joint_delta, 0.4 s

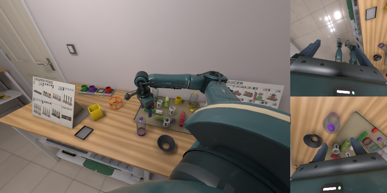R joints 77 68 -79 114 -99 97 -32, 402 -334 170, -3 -12 -99, 97 -23 0, 73. L joints 129 42 -111 89 118 -97 43, 473 236 385, 0 0 -100, 0 -100 0, 110. Torso joints 426. Base. Head -41 36. Camera 96 -57 570, 61 -53 -58, -66 -75 0

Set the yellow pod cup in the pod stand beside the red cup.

R451646541400566367684501 B500500500 E499500
